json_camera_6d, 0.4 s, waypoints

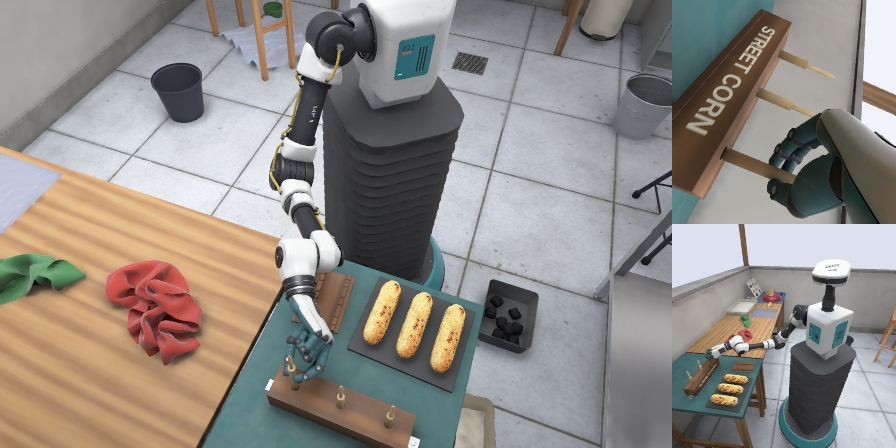R -76 275 880, -45 85 -27, 87 36 -32, 9, tips 15 33 124, 24 57 125, 6 57 125, -10 42 56, -22 41 51. Base. Camera 989, 0 -61 -79
{"arm": {"position": [-0.076, 0.275, 0.880], "rotation": [0.176, 0.382, 0.907, 0.874, 0.364, -0.323], "gripper": 0.009, "thumb": [0.015, 0.033, 0.124], "index": [0.024, 0.057, 0.125], "middle": [0.006, 0.057, 0.125], "ring": [-0.010, 0.042, 0.056], "little": [-0.022, 0.041, 0.051]}, "base": [0.000, 0.000, 0.000]}

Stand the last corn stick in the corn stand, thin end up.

{"arm": {"position": [-0.075, 0.289, 0.897], "rotation": [0.176, 0.383, 0.907, 0.874, 0.364, -0.323], "gripper": 0.000, "thumb": [0.017, 0.045, 0.120], "index": [0.023, 0.051, 0.123], "middle": [0.006, 0.052, 0.123], "ring": [-0.010, 0.043, 0.056], "little": [-0.021, 0.041, 0.051]}, "base": [0.000, 0.000, 0.001]}
